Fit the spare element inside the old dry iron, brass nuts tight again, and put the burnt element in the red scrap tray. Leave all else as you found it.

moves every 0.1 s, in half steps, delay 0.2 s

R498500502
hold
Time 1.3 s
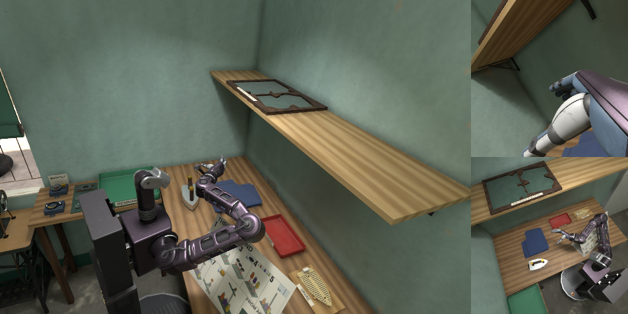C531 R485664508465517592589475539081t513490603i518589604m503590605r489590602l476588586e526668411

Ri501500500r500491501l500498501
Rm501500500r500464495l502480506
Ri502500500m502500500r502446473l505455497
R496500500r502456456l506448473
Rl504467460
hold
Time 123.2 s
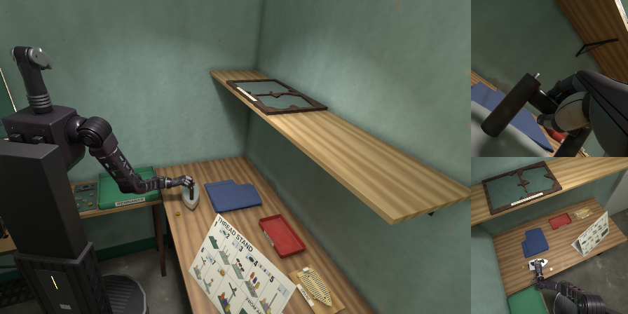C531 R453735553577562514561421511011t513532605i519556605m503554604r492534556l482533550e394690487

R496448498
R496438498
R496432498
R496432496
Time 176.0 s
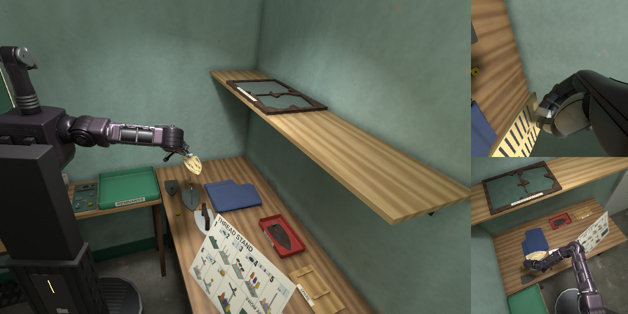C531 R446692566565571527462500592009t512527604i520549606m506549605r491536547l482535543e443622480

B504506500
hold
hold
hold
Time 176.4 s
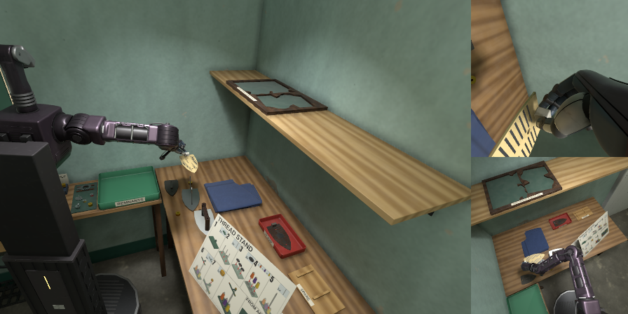C531 R443692568565571527462500592009t512527604i520549606m506549605r491536547l482535543e440622482

hold
hold
hold
hold
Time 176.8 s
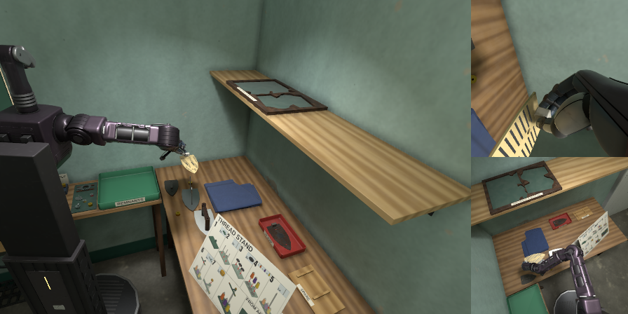C531 R443692568565571527462500592009t512527604i520549606m506549605r491536547l482535543e440622482

hold
R500516500500504498500
R502538504498508498500
R505566507498512498500
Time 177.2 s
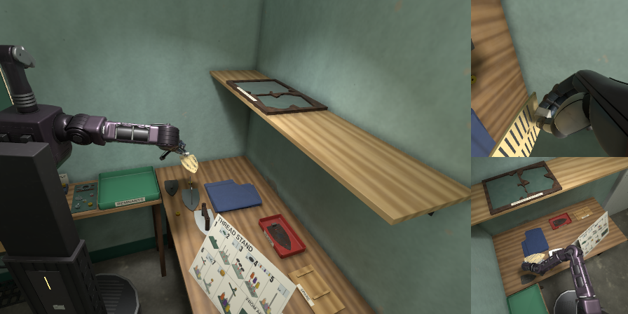C531 R443693568566570527463500593009t512527604i520549606m506549605r491536547l482535543e440623482

R509584509498516496500
R511594507498518496500
R509590507498518496500
R504570504498512496500
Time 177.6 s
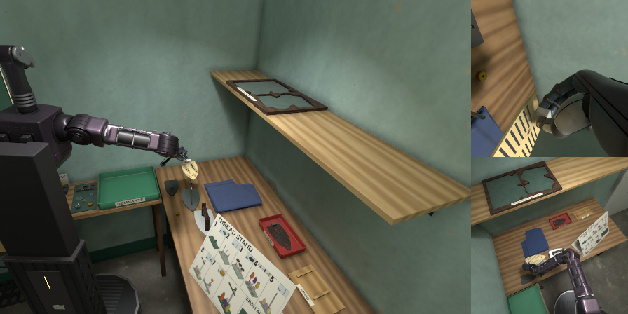C531 R445709569569570519472502596009t512527604i520549606m506549605r491536547l482535543e437638486

R500546502500506498500
R500524500
hold
hold
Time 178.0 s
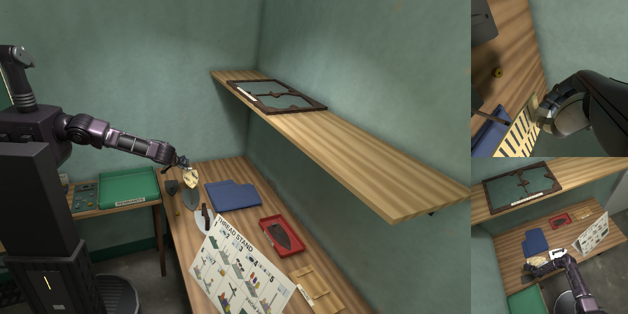C531 R446720570571569514478503597009t512527604i520549606m506549605r491536547l482535543e433647488

hold
Rt502521492m499492496
hold
R496496498
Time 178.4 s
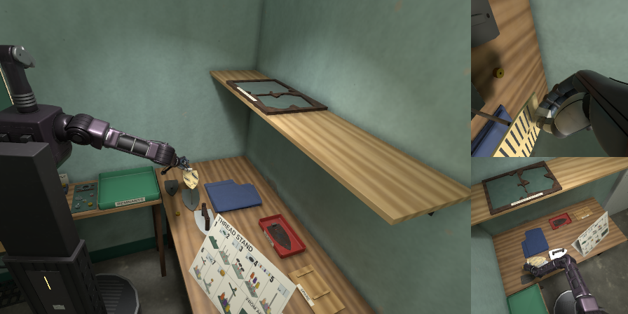C531 R446720570571569514478502597009t512527604i520549606m505549605r491536547l482535543e433647488

hold
hold
hold
hold
R500502500498500500500
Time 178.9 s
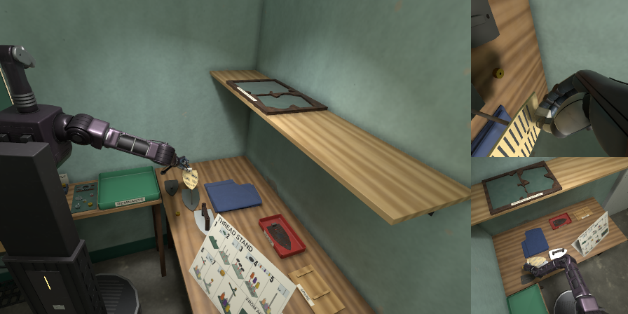C531 R446720569571569514478502597009t512527604i520549606m505549605r491536547l482535543e433647488

R500506500
R498510500498500500500
R498510500496502500500
R498510500
R498510500498500500500
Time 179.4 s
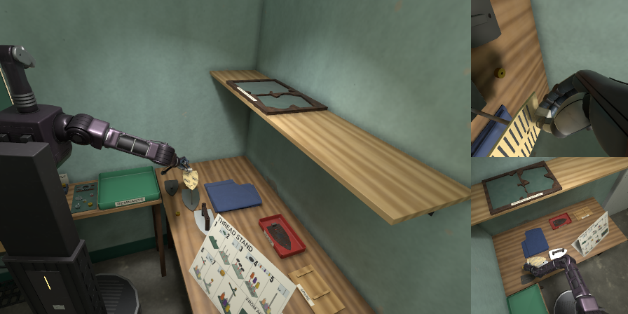C531 R446721570571569514478503597009t513527604i520549606m505549605r491536547l482535543e432648489

R498510500
R498510498
R498510498504500500500
R498510498
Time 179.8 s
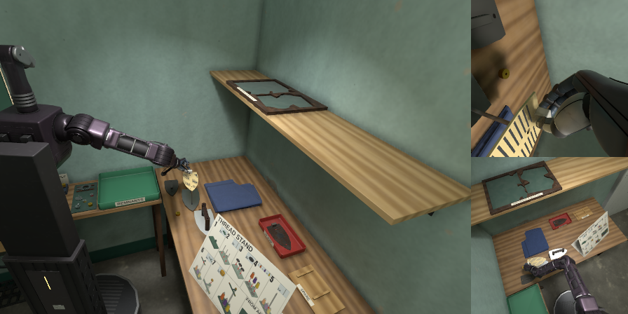C531 R447723570570570513478505597009t513527604i520549606m505549605r491536547l482535543e431650489

R498506498504500502500
hold
hold
hold
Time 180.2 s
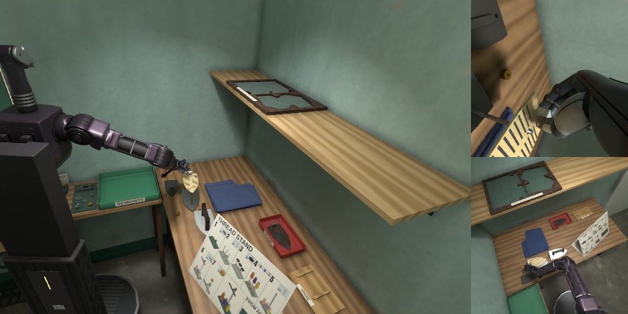C531 R446725570570570514478502598009t513527604i520549606m505549605r491536547l482535543e431651489

hold
R498500498
R498504498
R496506498
R496508500
R496508500
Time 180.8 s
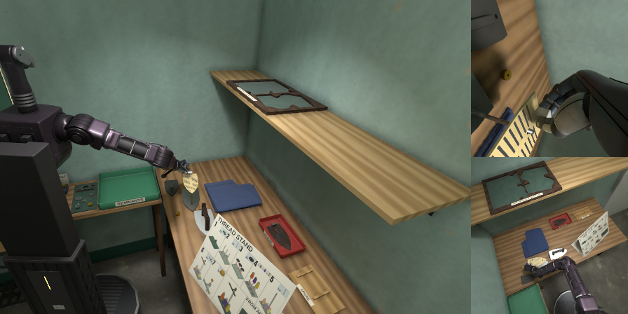C531 R447726569570570514478502598009t513527604i520549606m505549605r491536547l482535543e430652489

R498508500
R500502498500500498500
hold
R498498498
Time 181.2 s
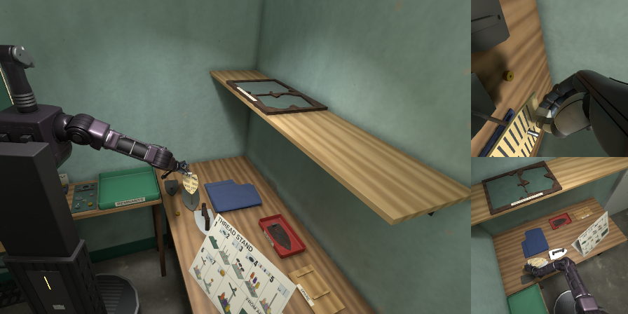C531 R446728570570570514478502598009t513527604i520549606m505549605r491536547l482535543e430653489

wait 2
Rt500521492m500493497
R498500500
R498506500502500498500
R496510498504502498500
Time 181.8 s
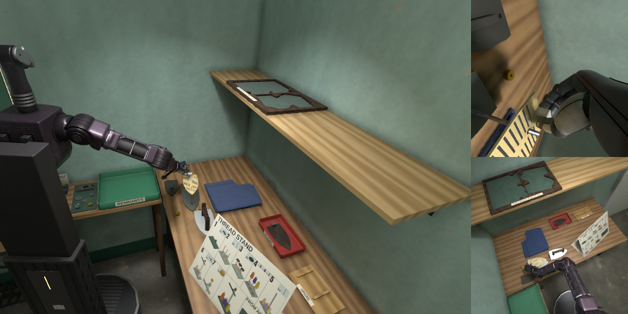C531 R446728569570570514478502598009t512527604i520549606m505549605r491536547l482535543e429653489

R496512498506502497500
R498512498506502497500
R498512498504502498500
R496512498504502498500
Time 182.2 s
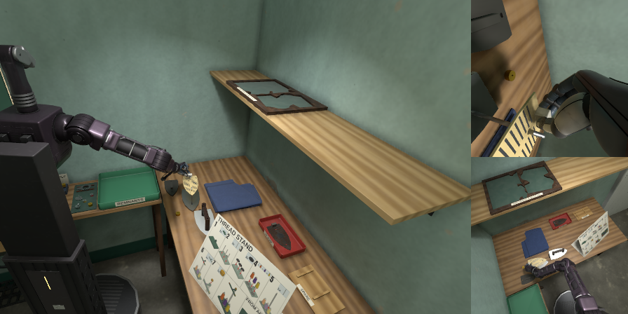C531 R446730570571568516479499598009t512527604i520549606m505549605r491536547l482535543e428656489

R498510500
R498510500
R498510500
R498512500
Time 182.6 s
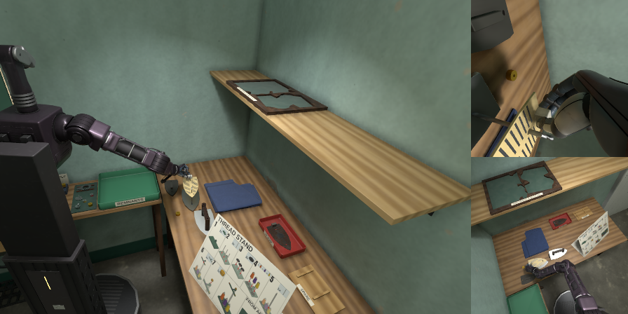C531 R446733569572567516480497598009t512527604i520549606m505549605r491536547l482535543e426659489

R498512500
R498510498
R498510498
R498510498
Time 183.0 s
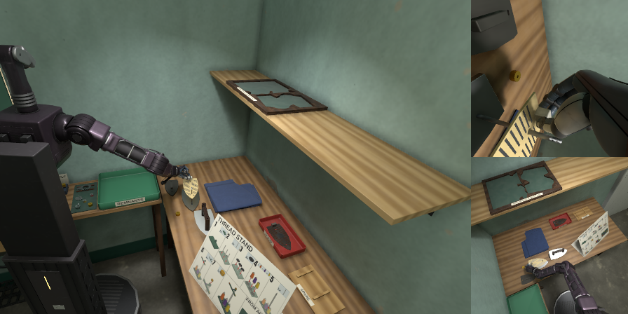C531 R446735570572567516480497598009t512527604i520549606m505549605r491536547l482535543e424661489

R498512500
R496512500
R498510500
R498510498
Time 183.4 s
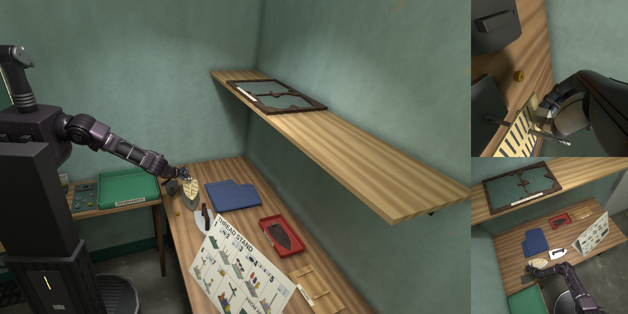C531 R446738570572567517480497598009t512527604i520549606m505549605r491536547l482535543e423663490

R498510498
R498512498
R498512500e493506509
R498510500
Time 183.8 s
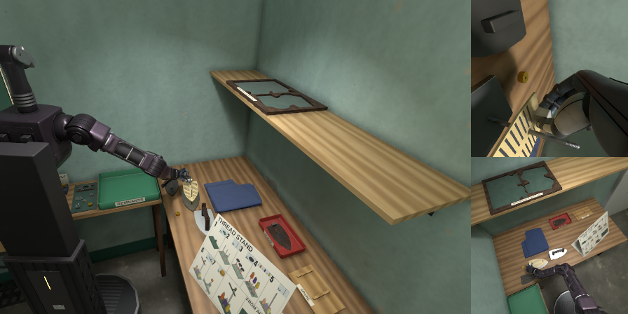C531 R446740569572567517480497598009t512527604i520549606m505549605r491536547l482535543e421665490

R498510500t502521492
R498510498
R498510498
R498512498
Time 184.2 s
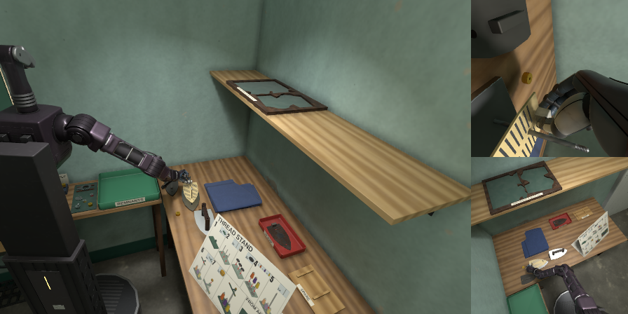C531 R446743570572567516480497598009t512527604i520549606m505549605r491536547l482535543e420666491

R498512500
R498510500
R498510500
R498510498
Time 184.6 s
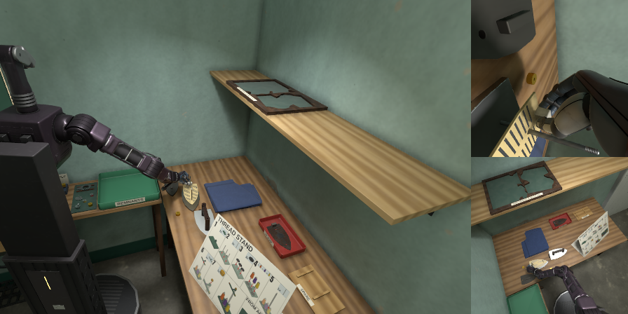C531 R446745570572567517480497598009t512527604i520549606m505549605r491536547l482535543e418668492

R496512498
R498512498
R498510500
R498510500
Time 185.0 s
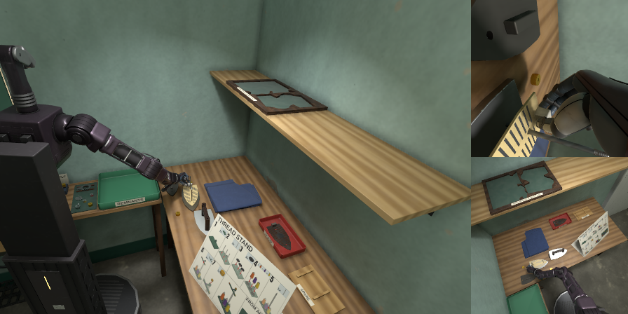C531 R446748569572567517480497598009t512527604i520549606m505549605r491536547l482535543e416670493

R498512498
R498512498
R498510498498500500500
R496510500496498500500
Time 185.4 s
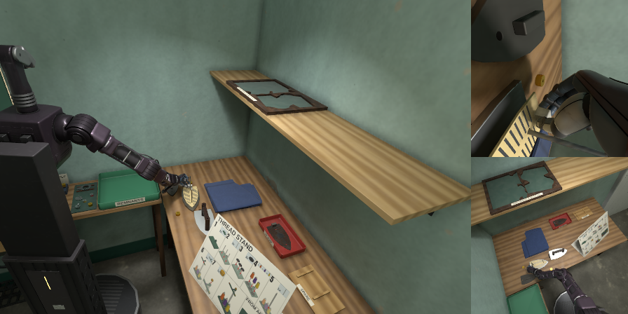C531 R446750569572567516480497598009t512527604i520549606m505549605r491536547l482535543e413672494

R498510500494498501500
R498510500494498503500
R498510500494498503500
R498510500494498503500
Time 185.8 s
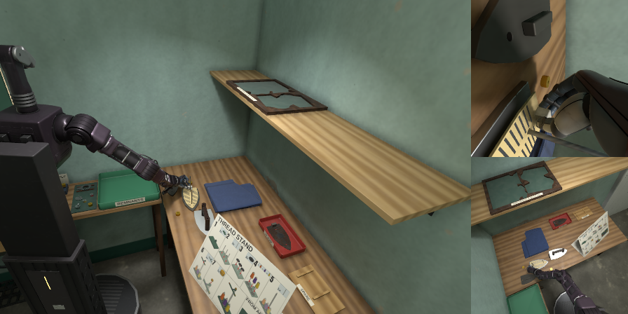C531 R446753570572568515479500598009t512527604i520549606m505549605r491536547l482535543e411673496

R498508500494498503500
hold
hold
Rt501518493i498490496m500494497
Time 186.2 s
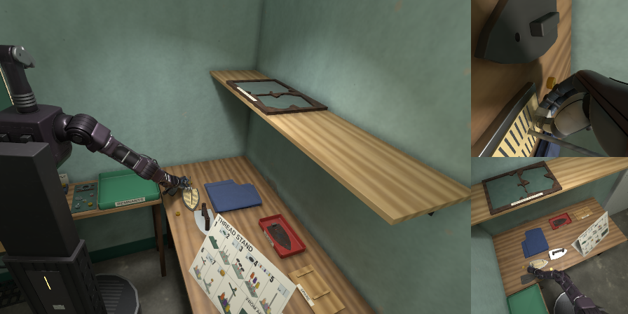C531 R446755570570570514478503597009t512527604i520549606m505549605r491536547l482535543e410673498

Rt500508498i499496499m500497499
Rt500499500i500501500m500501500
Rt500497500i500503500m500503500
Rt500496500i500505500m500505500
R498500500t500494500i500508500m500507500r500500502l500499503
Rt500497500i500506500m500505500r500499503
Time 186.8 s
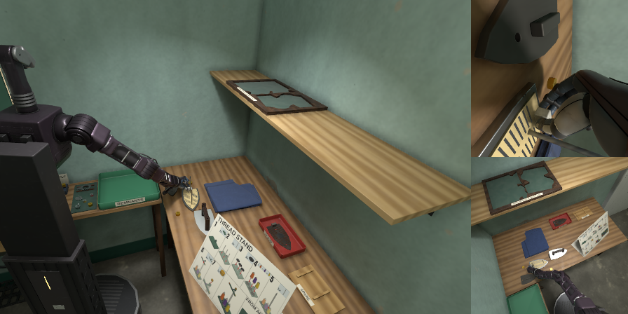C531 R446755570570570514478503597014t512525605i520551606m506551605r491536547l482535543e410673498

Ri500503500r501497504l501498505
Rt501500500r500499505l500499502
R494494499r500500503
R488488499r500501503l500500501
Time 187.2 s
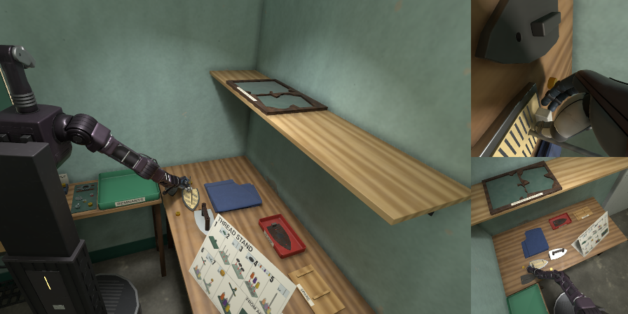C531 R446755570570570514478503597023t512522605i520557606m506557605r492534551l482533547e410673498

R478474499r500500502
R465462496
R463462496505516507500l501500501
R468468502512536519500r500500501l501500501
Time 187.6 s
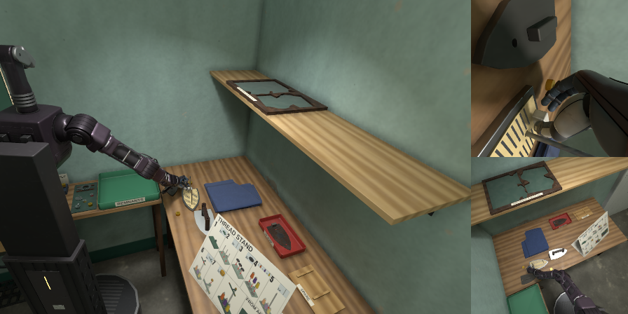C531 R443752570570570514478503597023t513522605i520557606m506557605r492534554l482533548e415670495

R473476509517552526500l500500501
R471482513519558528500l500500502e484510514
R470490516519560528500
R470496518520558530500
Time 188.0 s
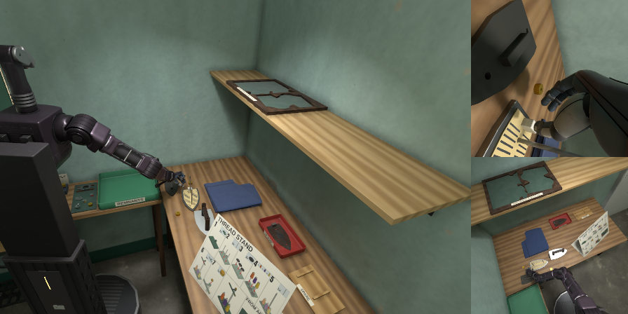C531 R437747570562578503503494600023t513522605i520557606m506557605r492534555l482533549e415670494

R470498516520560530500
R469498514519560528500
R467498514519560528500
R467500514520560530500
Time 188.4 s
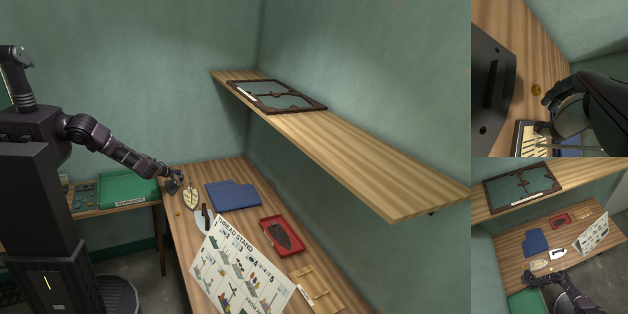C531 R431746573544590492545486588023t513522605i520557606m506557605r492534556l482533550e408674499

R469500514519558528500
R469500514519558528500
R469500512519556528500
R471500509517554526500
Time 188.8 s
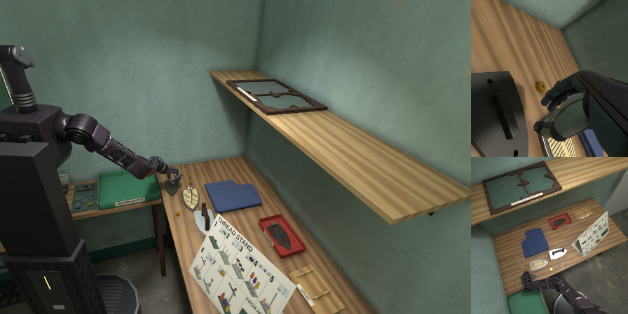C531 R424747576521597491579488560023t513522605i520557606m506557605r492534556l482533550e400677504

R477500507514544520500
R483498506510532515500
R490498503505516507500
R494500501502506504500
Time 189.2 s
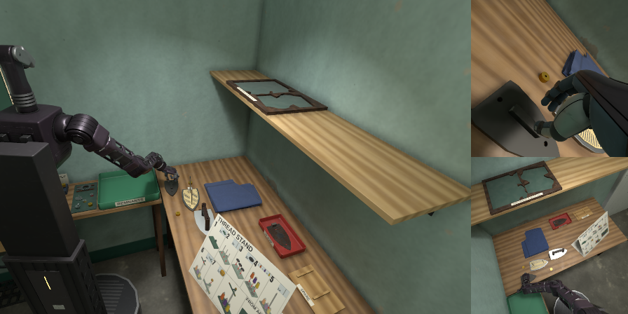C531 R419747578503600498595498530023t513522605i520557606m506557605r492534556l482533550e395678508

hold
hold
hold
hold
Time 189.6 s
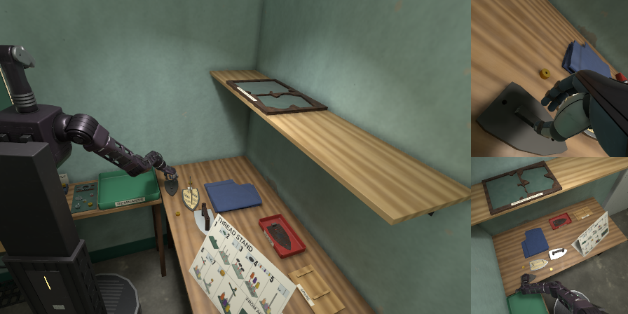C531 R418747578500600500597500525023t513522605i520557606m506557605r492534556l482533550e394678508

R500512498t500497500i500503500m500503500
R500528498
R498534500
R498530500
R498524498
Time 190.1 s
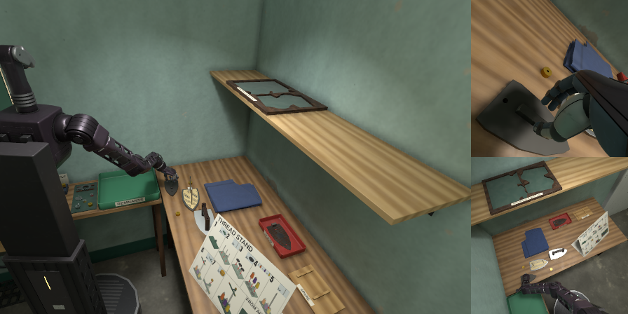C531 R418751578500600500597500525027t513519605i520560606m506559605r492534556l482533550e392678511

R498520498
R498512498
hold
hold
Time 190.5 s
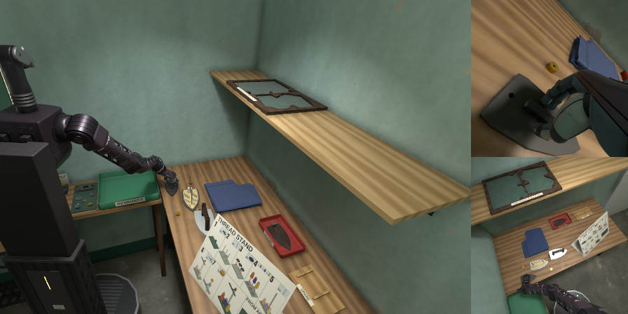C531 R418756578500600500597500525029t513519605i520560606m506560605r492534556l482533550e389677513

hold
Rt500510501i498495501m497495501
Rt501514499i498490498m498491497
Rt502515498i499490497m498490496
Rt502515496i499490497m500490496
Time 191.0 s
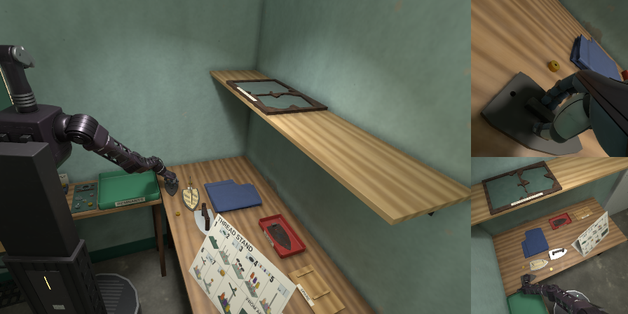C531 R418756578500600500597500525022t513523605i519558606m504557606r492534556l482533550e389677514

Rt503519494i500490496m500491496
Rt502520493m501491495
hold
Rt501521492
R498498500
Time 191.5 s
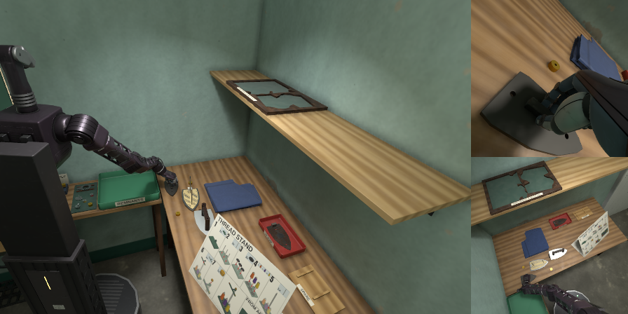C531 R418756578500600500597500525009t514530605i519552604m504552603r492534556l482533550e389677514

Ri498490497
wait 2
R500482498
R502464498e531502476
R509444493
R514426484
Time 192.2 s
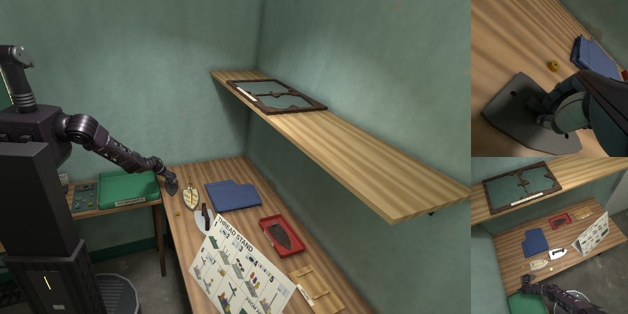C531 R418755578500600500597500525009t513531605i518552605m504552603r492534556l482533550e391678511

R527410473500502500500
R536402468
R537412469e564478458
R530424478502500500500e576452477
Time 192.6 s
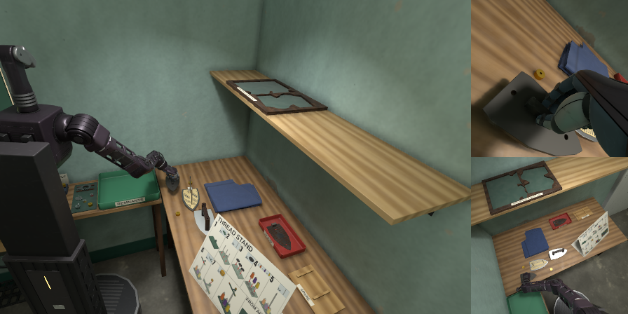C531 R422741575500600500597500525009t514531605i518552605m504552603r492534556l482533550e403677502

R524438481e595416499
R529438476e597400503
R544434461498502500500e589398489
R557424451e577404471
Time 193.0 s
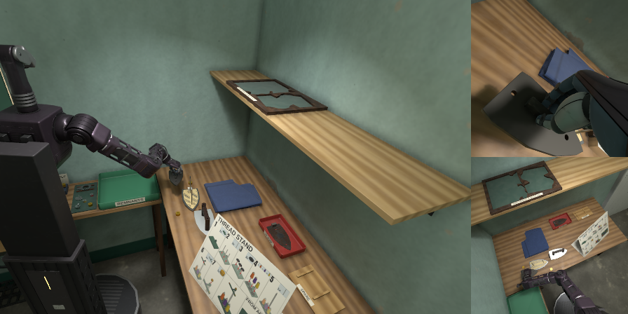C531 R428728571500600501597500525009t514531605i518552605m504552603r492534556l482533550e419663499

R571434439e567412454
R581454432500502500500e554422447
R581480432500504500500e541436453
R568496444e528450464
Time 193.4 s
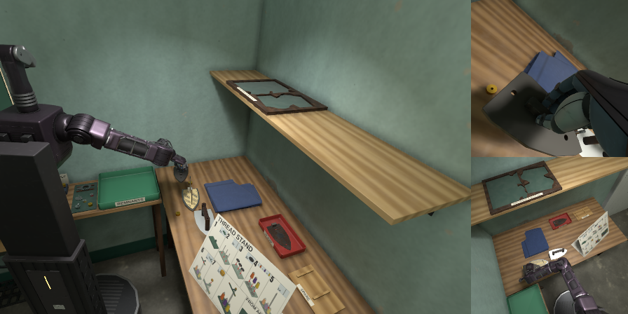C531 R440716561500600500597500524009t514531605i518552605m504552603r492534556l482533550e432647491

R544514465e512480482
R520520484e501500494
R503514494
R498502498
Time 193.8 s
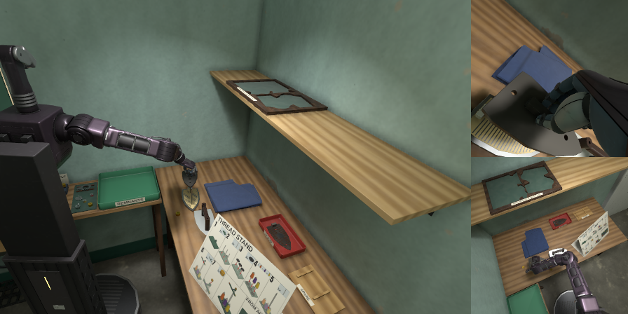C531 R453718552500600500597500523009t514531605i518552605m504552602r492534556l482533550e436641486

hold
hold
hold
R498494498500496502500
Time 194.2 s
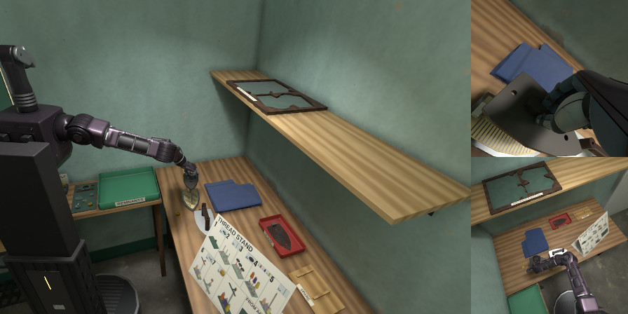C531 R453720551500600500597500523009t514531605i518552605m504552602r492534556l482533550e435642486

R498498498501490506500
R498500498501490506500
R498504498
R498504498500498500500
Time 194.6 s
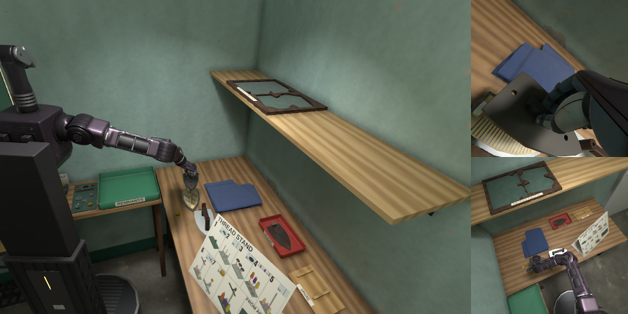C531 R453720551497600500596503527009t514531605i518552605m504552602r492534556l482533550e436641486

R498506498
R498504498
R496504498
R498504498
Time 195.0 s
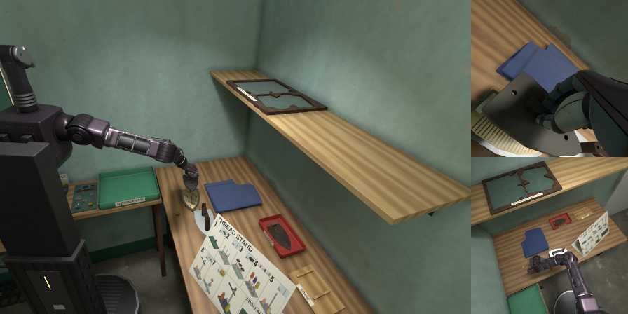C531 R453723551496600500596503528009t514531605i518552605m504552602r492534556l482533550e435643486

R498504498
R498504498
R496504498
R496502498
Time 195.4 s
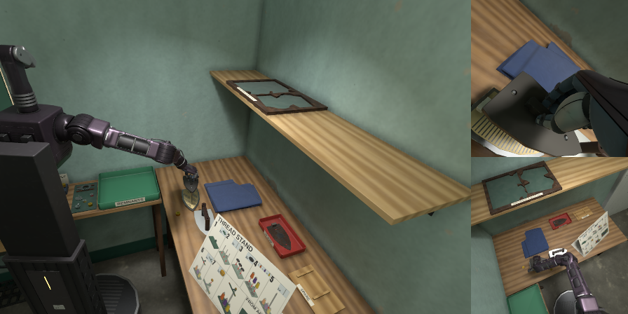C531 R453725551496600500596503528009t514531605i518552605m504552602r492534556l482533550e434644486

hold
R498494498
hold
hold
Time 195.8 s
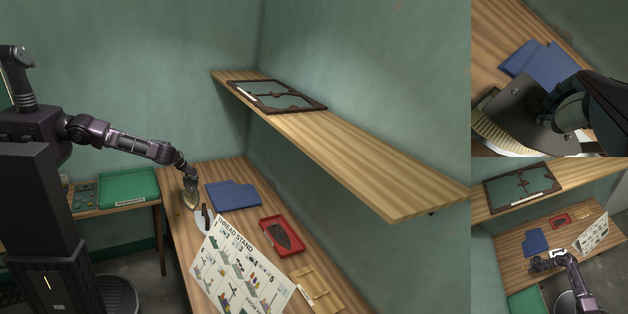C531 R453726551497600500596503528009t514531605i518552605m504552602r492534556l482533550e434645486

R498508498
R498526498
R496542498
R498546498
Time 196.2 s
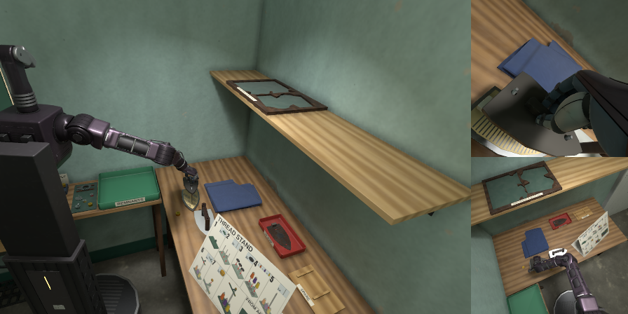C531 R453729551496600500596504528009t514531605i518552605m504552602r492534556l482533550e433647487

R496550498
R496550498
R496550498
R498548498
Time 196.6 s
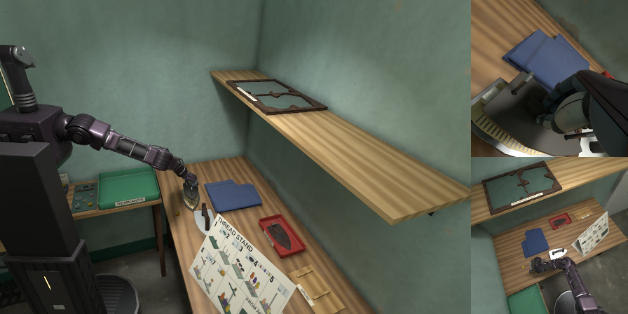C531 R453740551496600500596504528009t514531605i518552605m504552602r492534556l482533550e428656489

R498542498
R498532498
R498520498
R498512498
